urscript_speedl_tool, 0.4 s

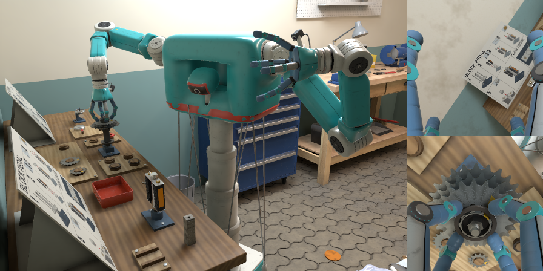R -420 382 1314, -1 100 0, 51 0 -86, 42, tips 0 -27 123, 28 0 123, 0 28 123, -28 0 123. L 126 112 771, -100 7 -2, -2 5 100, 126, tips 0 73 123, 73 0 123, 0 -73 123, -73 0 123. Base. Camera 1397, -1 34 94, 100 2 0

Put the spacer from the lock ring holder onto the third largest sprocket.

speedl(in_tool([-0.001, 0.000, 0.011, 0.00, 0.00, 0.00]), a=5) # right
rq_move(201) # right
set_thumb([0.000, 0.000, 0.000]) # right
set_index([0.000, 0.000, 0.000]) # right
set_middle([0.000, 0.000, 0.000]) # right
set_ring([0.000, 0.000, 0.000]) # right
speedl(in_tool([0.000, 0.000, 0.000, 0.00, 0.00, 0.00]), a=5) # left
rq_move(0) # left
set_thumb([0.000, 0.000, 0.000]) # left
set_index([0.000, 0.000, 0.000]) # left
set_middle([0.000, 0.000, 0.000]) # left
set_ring([0.000, 0.000, 0.000]) # left
set_base([0.000, 0.000, 0.000])
